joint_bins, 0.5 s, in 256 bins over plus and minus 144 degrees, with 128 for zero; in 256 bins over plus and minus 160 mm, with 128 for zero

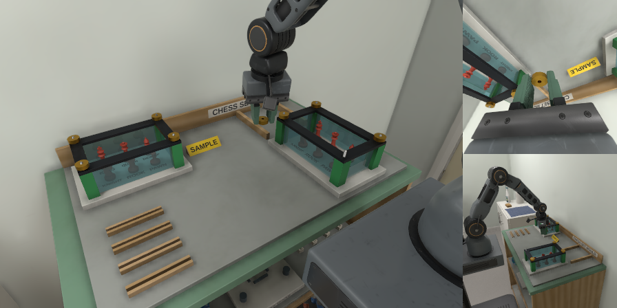R joints -6 27 111 -3 37 -150, 504 37 160, 10 -3 -99, 38 93 1, 26. Torso joints 523. Base. Camera 11 418 495, 70 -41 -58, -52 -85 -1

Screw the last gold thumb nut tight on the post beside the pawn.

135 116 147 126 121 134 1 128 128 128 128
